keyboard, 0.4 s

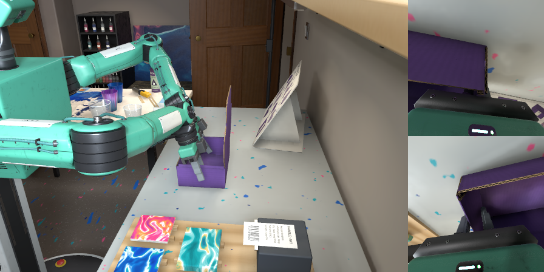R -18 555 928, 31 95 -4, 16 -1 99, 25. L 8 574 1144, 55 83 -7, 13 0 99, 9. Base. Camera 598, -1 41 91, 100 2 0

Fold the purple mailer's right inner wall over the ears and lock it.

R> d1 r5 s4 k2 l14 x15 L> x2
